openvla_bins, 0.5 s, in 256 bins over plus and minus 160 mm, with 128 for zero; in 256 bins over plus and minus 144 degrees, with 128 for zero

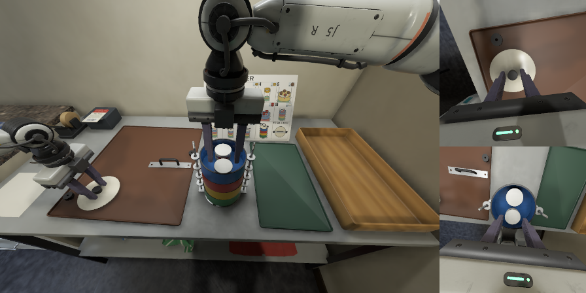R 10 25 367, 0 71 71, 100 4 -4, 54. L -433 152 517, 1 71 71, 5 -71 71, 42. Base. Head 0 45. Camera 501, 0 -71 -71

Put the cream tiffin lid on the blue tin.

128 128 128 128 128 128 119 128 128 128 128 128 128 36 128 128 128 128 128
